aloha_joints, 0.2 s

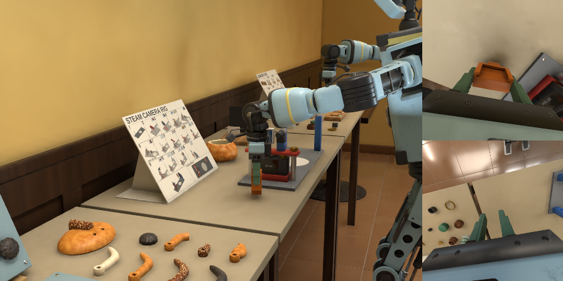R joints 108 77 -92 116 93 -92 -141, 382 -398 1059, 1 1 -100, -1 100 1, 27. L joints 83 72 -86 84 86 -76 30, 445 519 917, 0 0 -100, 29 -96 0, 70. Torso joints 499. Base. Camera -1 1937 1376, 38 -90 -22, -92 -39 -2
[1.456, 1.248, -1.494, 1.471, 1.494, -1.330, 0.520, 0.63, 1.884, 1.350, -1.605, 2.032, 1.616, -1.605, -2.466, 0.25, 0.499, 0.000, 0.000, 0.000]

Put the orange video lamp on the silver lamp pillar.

[1.511, 1.273, -1.451, 1.508, 1.505, -1.427, 0.527, 0.54, 1.884, 1.350, -1.606, 2.032, 1.616, -1.605, -2.467, 0.25, 0.499, 0.000, 0.000, 0.000]
